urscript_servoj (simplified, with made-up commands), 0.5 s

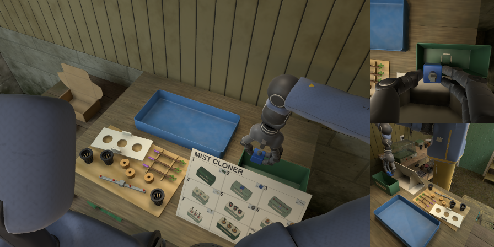R joints 120 64 -121 128 -75 1 -102, 616 -381 226, 15 1 -99, -27 -96 -5, 39, tips 0 -30 176, 15 31 178, -15 31 178. Torso joints 788. Base. Camera -39 -230 1068, 67 13 -74, 18 -98 -1
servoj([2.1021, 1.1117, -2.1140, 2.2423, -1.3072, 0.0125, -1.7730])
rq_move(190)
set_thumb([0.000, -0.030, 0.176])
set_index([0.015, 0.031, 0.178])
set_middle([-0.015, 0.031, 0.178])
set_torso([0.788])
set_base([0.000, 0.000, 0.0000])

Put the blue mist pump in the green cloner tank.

servoj([2.0294, 1.1687, -2.1679, 2.1139, -1.3047, -0.0142, -1.9623])
rq_move(215)
set_thumb([0.000, -0.016, 0.172])
set_index([0.015, 0.019, 0.175])
set_middle([-0.015, 0.019, 0.175])
set_base([0.000, 0.000, -0.0001])
